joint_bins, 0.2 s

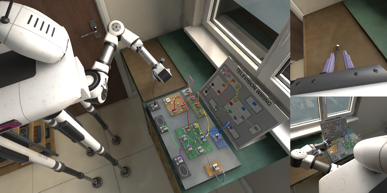R joints -55 112 112 126 -72 -99 30, 652 146 81, 12 70 -70, 99 -17 0, 27. Torso joints 595. Base. Camera 377 -591 1006, 11 54 -83, 93 -36 -11

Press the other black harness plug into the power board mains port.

127 126 131 126 132 131 132 62 128 128 128 128
